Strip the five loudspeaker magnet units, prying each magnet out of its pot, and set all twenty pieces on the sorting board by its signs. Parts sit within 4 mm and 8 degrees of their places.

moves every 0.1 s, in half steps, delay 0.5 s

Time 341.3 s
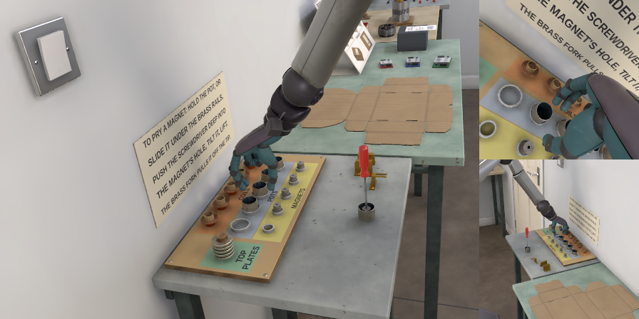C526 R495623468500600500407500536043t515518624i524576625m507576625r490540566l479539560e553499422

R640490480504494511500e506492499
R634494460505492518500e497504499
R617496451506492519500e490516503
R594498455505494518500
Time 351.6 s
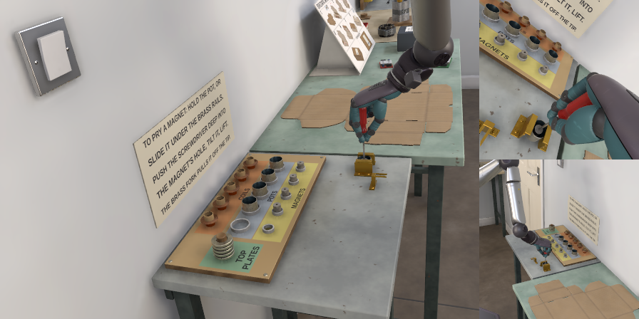C526 R554622501487599502408487536000t517544623i523552626m506548623r490543555l478542551e567500452

R510532501491502500500
R510534506481500504500
R512534509478500506500
R511534507477500504500
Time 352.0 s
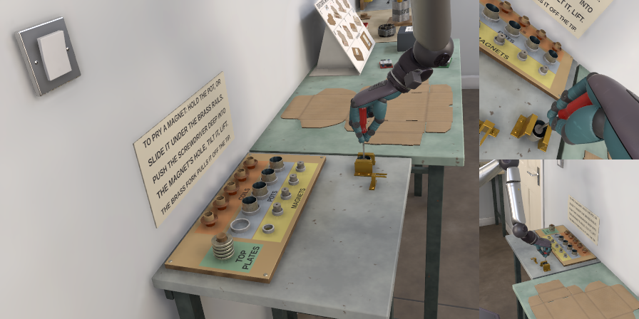C526 R554622501487599502408487536000t517544623i524552626m506548623r490543555l478542551e567500452

R509534504483500503500
R508534498490500499500
R504532491501500495500
R503532485513500490500
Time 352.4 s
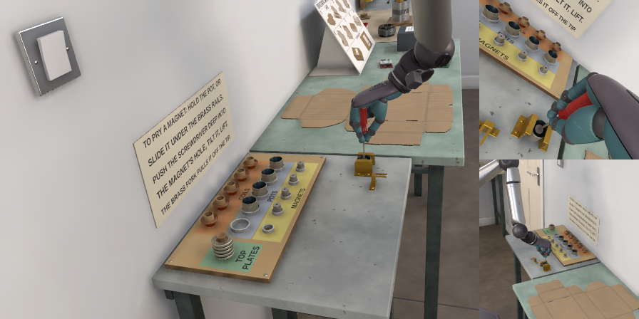C526 R554622502485599498408486537000t517544623i523552626m506547623r490543555l478542551e568502455

R500532479523500487500
R499532478528500484500
R499534478530500483500
R500534479530500483500
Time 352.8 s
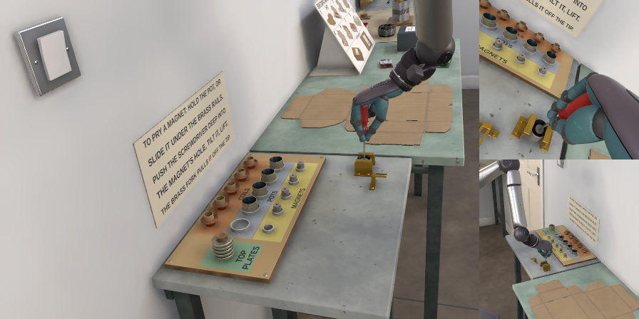C526 R555622503482598492408486538000t517544623i524552626m506547623r490543555l478542551e570503457

R503534485522502485500
R504534491515500489500
R507532500501500495500
R509532508490500499500
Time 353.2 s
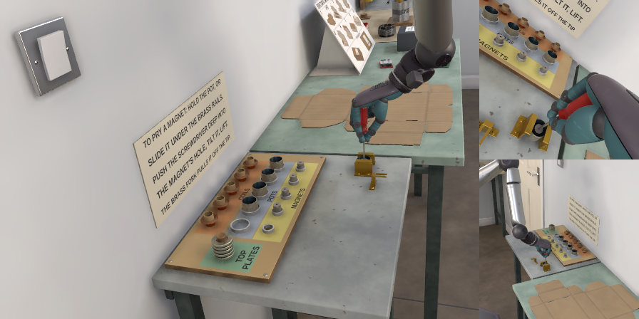C526 R554622501487599504408486536000t517544623i524552626m507548623r490543555l478542551e566501451

R512532514480500502500
R513532515476500502500
R511532512480500502500
hold
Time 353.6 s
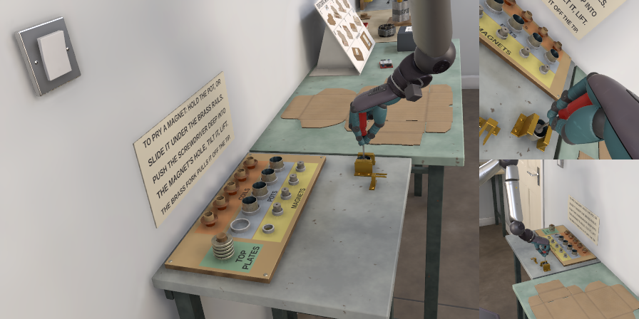C526 R553622499491598515407486535000t517544623i524552626m507548623r490543555l478542551e563500447

hold
hold
R507532496
hold
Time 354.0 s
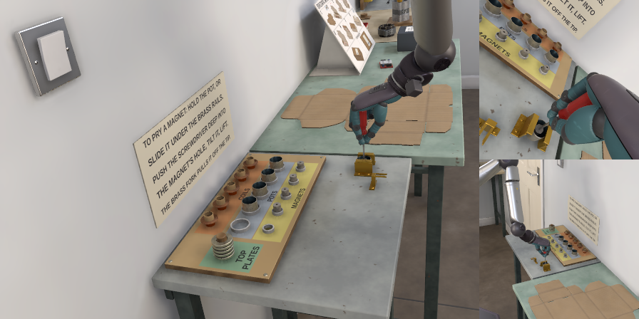C526 R554622501488599507408486536000t517544623i524552626m506548623r490543555l478542551e567500452

R505526497500500496500
R502516496503500498500
R506510494506500506500
R514508492510500517500
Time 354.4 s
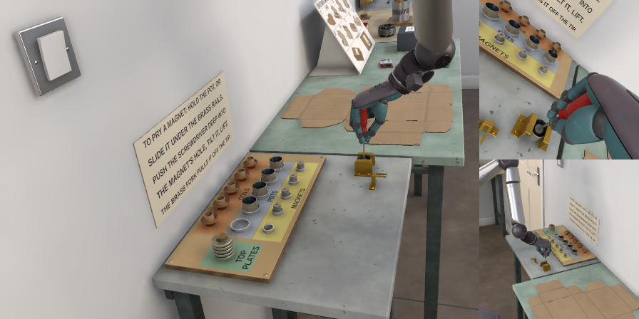C526 R554622501486599503408486536000t517544623i524552626m506547623r490543555l478542551e568501453

R522508490514500529500e511536540
R530510488516500537500e517550555
R532510487517500541500
R535510485517500541500
R530508488515500538500
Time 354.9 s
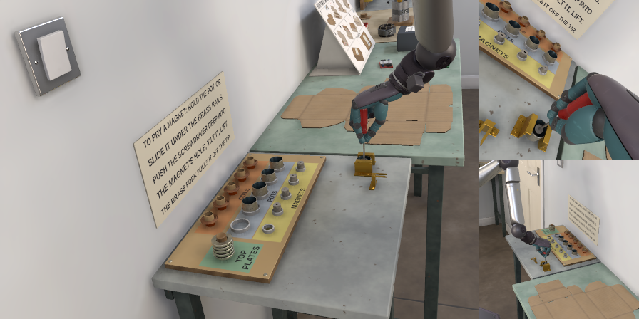C526 R554622501484598506408483536000t517544623i523552626m506547623r490543555l478542551e568501453

R522504490510500526500
R512496493
R504490495
R497484499499500498500
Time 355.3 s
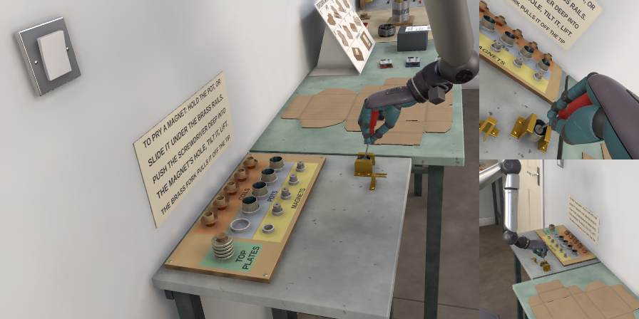C526 R558623499464592514414462533000t517544623i523552626m506547623r490543555l478542551e571508462

R490476503496500489500
R482470505492500482500
R476470507490500474500
R471472510487500468500
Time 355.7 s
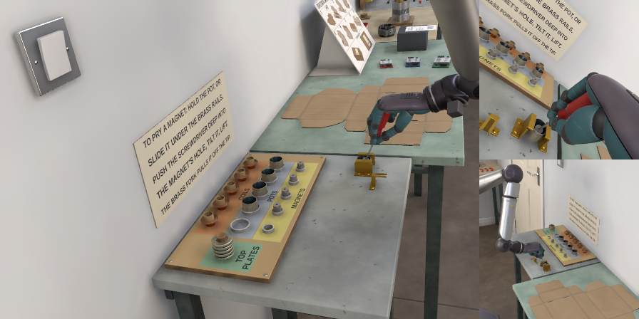C526 R560623498455587518419451532000t517544623i523552626m507548623r490543555l478542551e574512467

R470472512487500466500
R470472512487502466500
R472474511488502468500
R477470508492502474500
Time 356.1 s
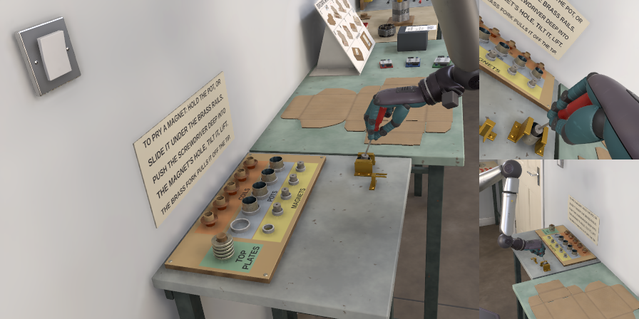C526 R558619499462591514415459533000t517544623i523552626m507548623r490543555l478542551e572505461

R485470506496500484500
R497472502
hold
hold
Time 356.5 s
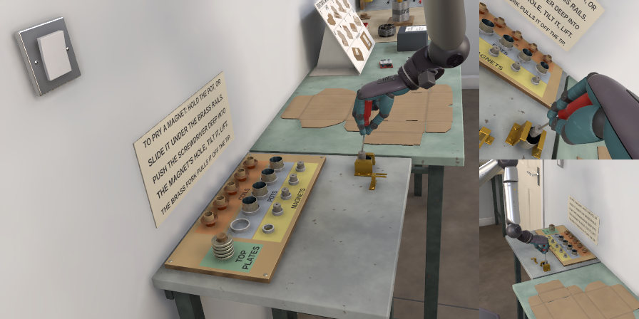C526 R553616501480598507409479536000t516544623i523552626m507548623r490543555l478542551e570496451

hold
hold
R516500472
R533502444499500503500e498492488
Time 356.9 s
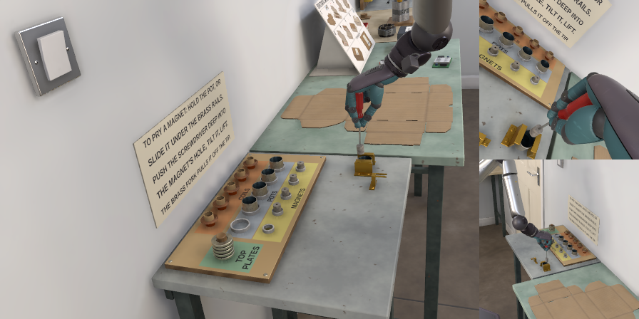C526 R552612501487599505408486536000t516544623i523552626m507548623r490543555l478542551e570492447

R551504411500500504500
R561508394
R565514387500500504500
R560522392500500504500
R543540422
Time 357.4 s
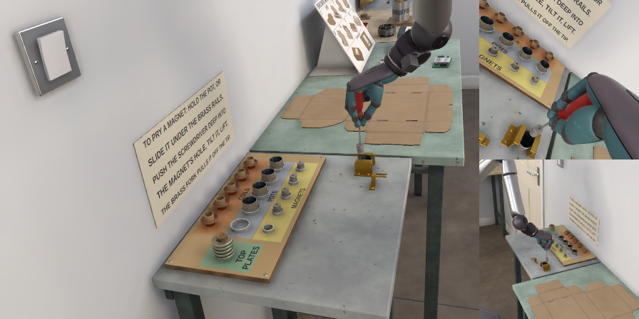C526 R553612500487599505408486536000t516544623i523552626m507548623r490543555l478542551e570491446

R522556458
R499550487
R487532501
R481512506t501513495i498492497m499494497e485514495
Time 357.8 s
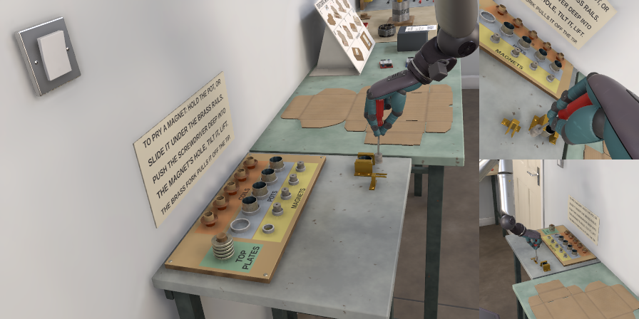C526 R562614484485599506408483536000t516544623i523552626m507548623r490543555l478542551e570490445

R481504506
R485504506
R493506504t501510496i499493497m499495497
R498506501t500503499i499498499m500498499
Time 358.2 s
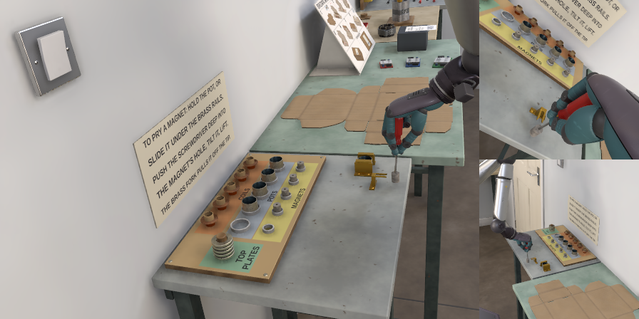C526 R565621476483598506408483536000t516544623i523552626m507548623r490543555l478542551e567497449

Rt500499500i500501500m500501500
Rt500497500i500503500m500503500
Rt500495500i500505500m500505500
Rt499481500i500519500m501519500r500498504l500499503
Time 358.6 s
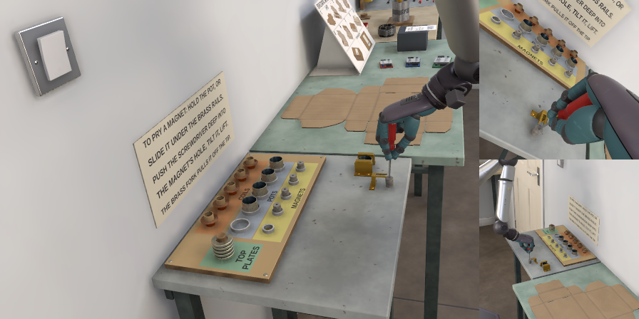C526 R562623477484598506408483536000t517544623i524553626m506548624r490543555l478542551e565498447

Ri499516499m500520500r500499503
Rt499488501i499510500m500522501r500498507l501498506
Rm499507501r500499504l500499503
Ri500499500m500500501
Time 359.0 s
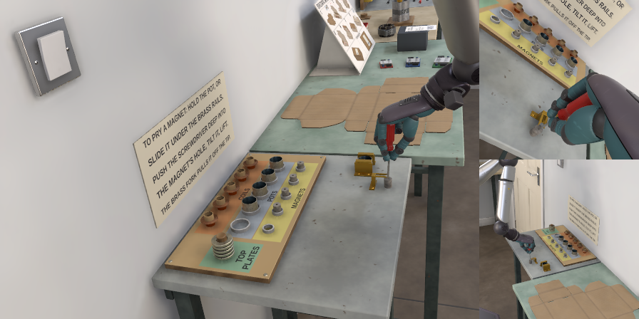C526 R562623478483598506408482536000t517542624i524554626m506549624r490543555l478542551e565498448

R502500499r500500502l500500502
R498486501500500491500
R493470504501500481500r500500502
R490458506500500475500r500500502l500500502
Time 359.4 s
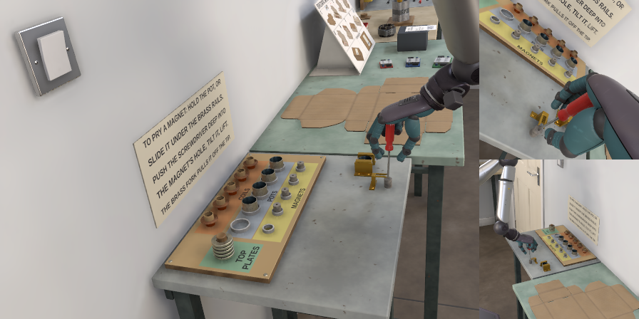C526 R561623478483598506408482536032t516524624i523570625m506572624r490541561l479540555e565498447

R490456503500500475500r500500502
R495468503t499500500
Rl501500501
hold
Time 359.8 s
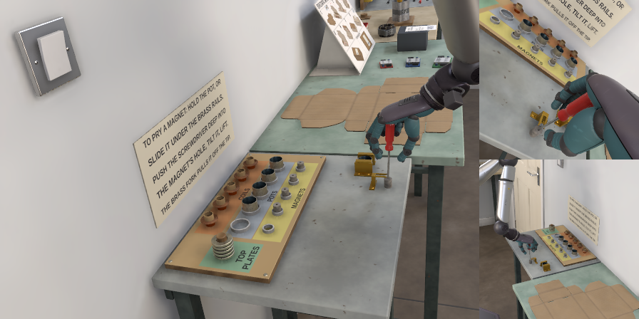C526 R561622478485599506408484536030t516524625i523569625m506570625r490541564l478539557e565496445

hold
R500498500502500499500
hold
hold
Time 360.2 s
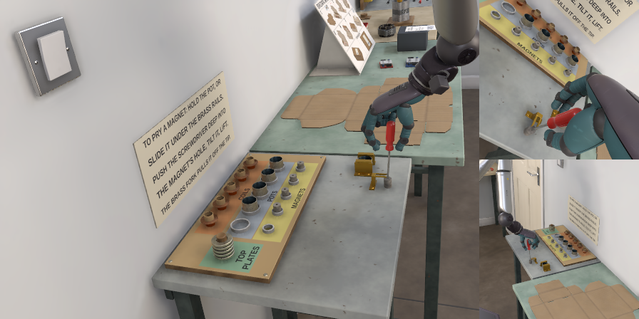C526 R560616478497600505407495536030t515524625i523569625m506570625r490541566l478539559e568487437

hold
R506500494502500503500
R509502492505500509500
R512502489507500512500
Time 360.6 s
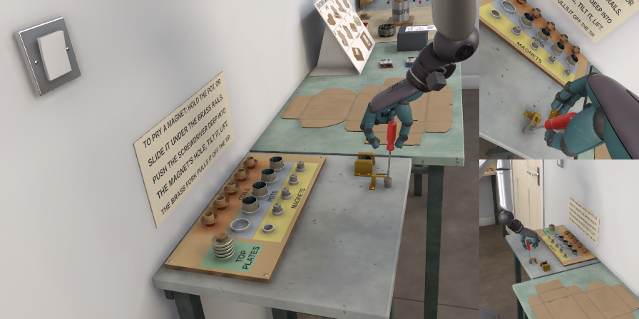C526 R560616479498600506407496536030t515524625i523569625m506570625r490541566l479539560e568487436

R513502490507500512500
hold
hold
R503500498
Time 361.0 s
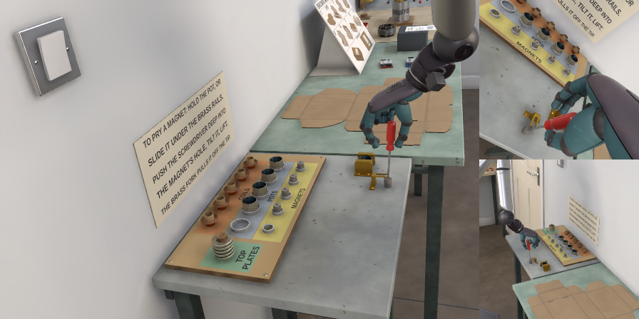C526 R560616478498600507407496536030t515524625i523569625m506570625r490541566l479539560e567487436

Rt500506500i500496500m500496500
hold
Rt500506500i500496500m500496500
Rt500505500i500496500m500496500
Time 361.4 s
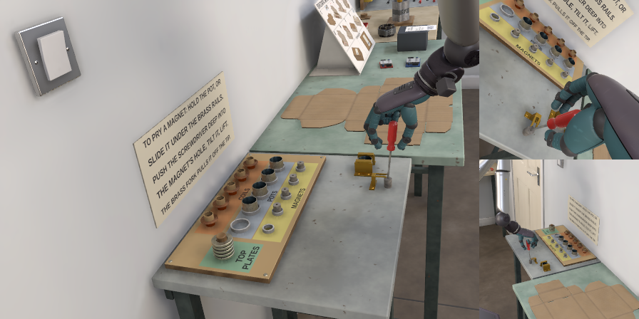C526 R561616477492599510407489536030t515524625i523569625m506570625r490541566l479539560e566489438

Rt500505500i500496500m500496500
Rt500505500i500496500m500496500
Rt500505500i500495500m500496500
Ri500495500m500496500
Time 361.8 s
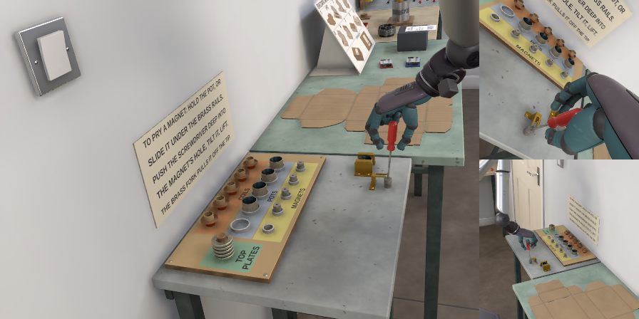C526 R561616477492599510407489536022t515529625i523566625m506566625r490541566l479539560e566489438

Rt500500499i500495500m500501500
Rt501508497i500498499m500497498
Rt502521492i499494497m499491496r500500498l500500498
Rt503526489i498491495m499487494r500500497
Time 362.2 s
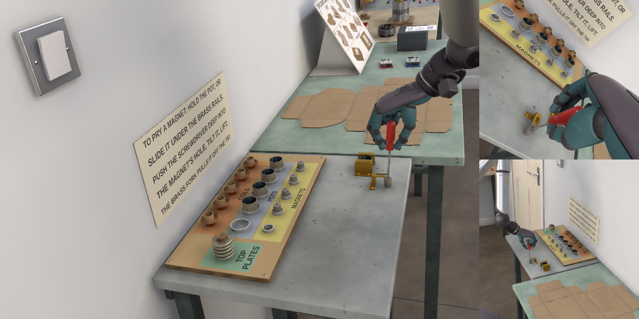C526 R561616477492599510407489536012t515534625i523561625m506562625r490541566l479539560e566489438

Rt502521491i498491496m499488495l501500497
R503494501t501520492r500500497
R503492501r500500497l501500498
R498492504t501520492m500487495l500500498
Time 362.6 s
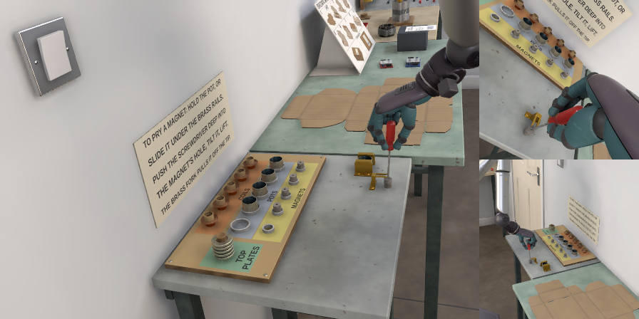C526 R561616477492599510407489536008t515536624i524557625m507562625r490541566l479539560e566489438

R493494504r500500497l500500498
R487498505l500500498
R487498505
R490492503t501519492i499492497m499488494r499501497l500501498
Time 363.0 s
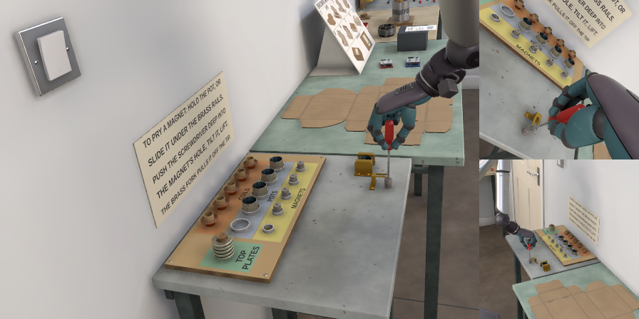C526 R561616477492599510407489536005t516539624i523557624m506562625r490541562l479539557e567489438

R497486502t501521491i498491496m499487493
R500480500t501523490i498490496m499486493l500501498
R502478499t502526488i498489495m499484492r500501499l500501499
R502478499i498489496l500501499
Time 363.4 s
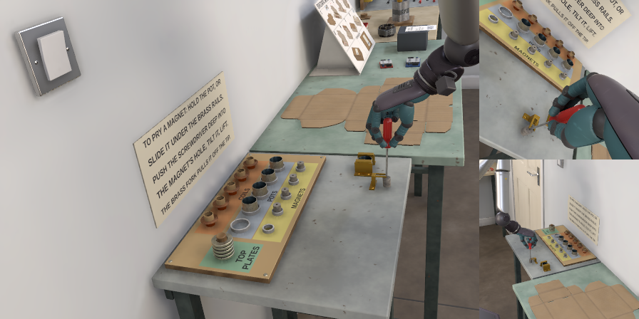C526 R560615478492599510407489536005t516538624i523557624m507562625r491540559l479539554e567488437

Rr500502499
Ri498490496
hold
Rt501525489m499485493
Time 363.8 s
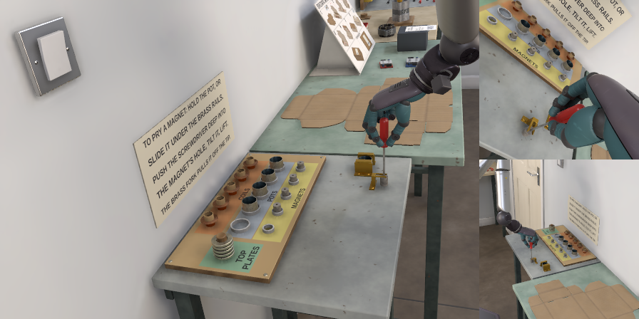C526 R559614478492599510407489536005t516538624i523556624m506561625r490541557l478541552e568486436

hold
R501488497t500519493i499494498m499489495
R497468495502496499500t500515494i499496498m499490495
R485458481502488499500t499513495i499497499m500491496
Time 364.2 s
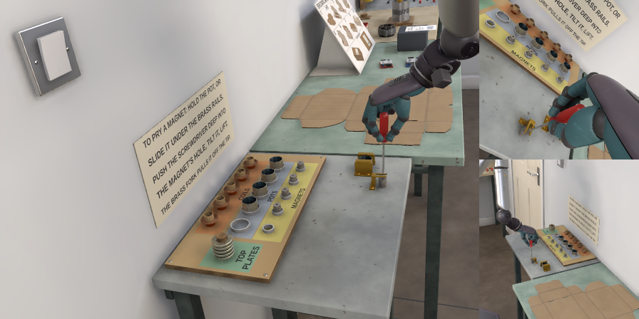C526 R559612478492599510407489536005t516539624i523556624m506561625r490543556l478542551e569485435

R469466462503474498500t499509497i499499500m500493497
R455482445504464500500t498505498i499500500m500495498e501484462
R444494435503456498500t498505499e489494465
R441498433504452500500t499505499e487498466
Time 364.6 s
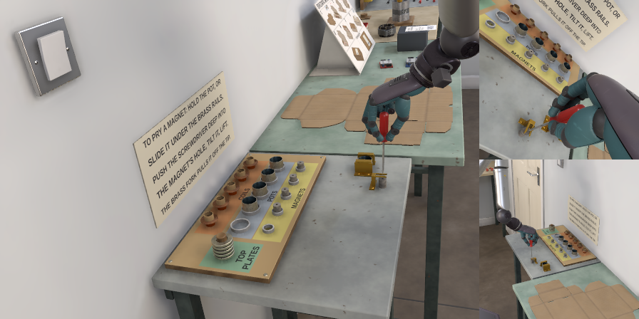C526 R559610478492599510407489535005t515538624i524556624m506561625r490543556l478542551e570483434

R440500431503452498500t499505499r500500501e489498469
R441500430506450499500i501500500l500500501
R440500431505452497500
R440500431505452497500i501501500r500499501
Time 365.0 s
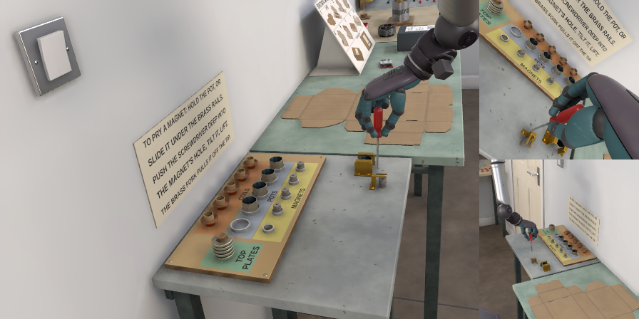C526 R552606471491599511402489519007t515537624i523557625m506562625r490543556l478542551e572479428

R440500431503452498500i499500500
R441500430503450498500
R441500430504450500500i500499500
R441500430504452500500
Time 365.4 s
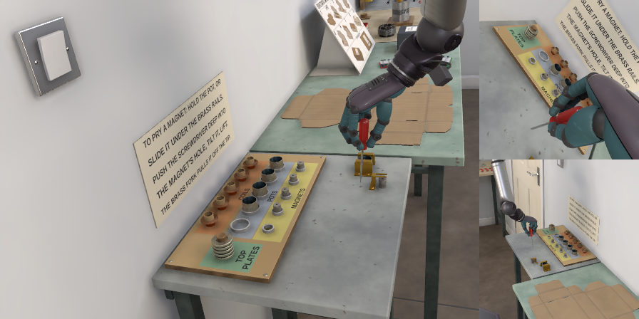C526 R542606460489599511401490492008t514536625i523557624m506562625r490543557l478542552e570478423

R441500433504452500500
R441500433503452498500l501500500e482510469
R441500433505452497500
R440500431505452497500
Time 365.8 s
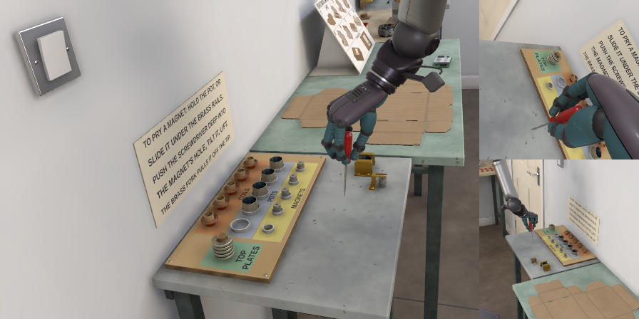C526 R532607448488599510407492465008t514536625i523558625m506562625r490542557l478542552e569478419

R440498431505452497500t500506498
R440498431503452498500
R441498433503452498500t500507498i499499500m500494498r500501499
R442502434504452500500t499507498i499498500
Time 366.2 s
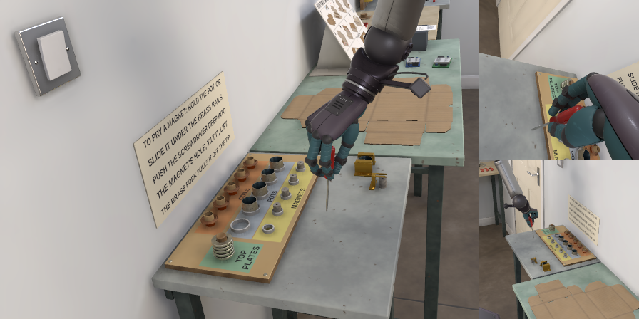C526 R523607437486599510419494442008t514536625i524557625m506562625r490542557l478542552e567480414

R443508433505452501500l500500499
R457526441507460505500t499508497i500498499m500493497
R480554456510472513500
R500568472509484516500r500500499
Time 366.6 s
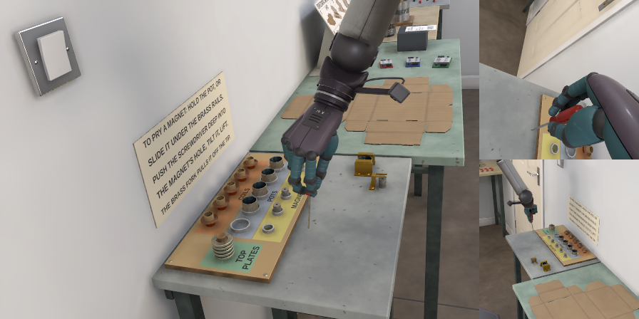C526 R514607427486599509435497424007t515537624i524557625m506562625r490542558l478542552e564481410

R511568487507494517500
R520552495506498515500
R533536502507500517500
R545526498508500523500
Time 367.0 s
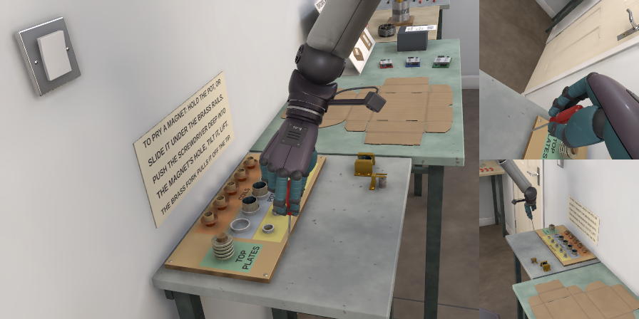C526 R504611416482598509457500410007t514537624i523556624m506561625r490543557l478542551e559487405

R551524489513500532500e494508501
R553528484516500539500
R553536479519500542500
R550540483518500536500
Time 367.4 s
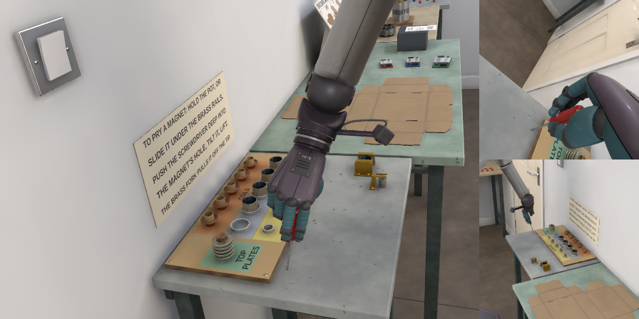C526 R506620415473596512460500408007t515537624i523556624m506561625r490543556l478541551e556491408

R546542488514500524500
R539542492506500510500
R530544492498500497500
R523542492492500482500
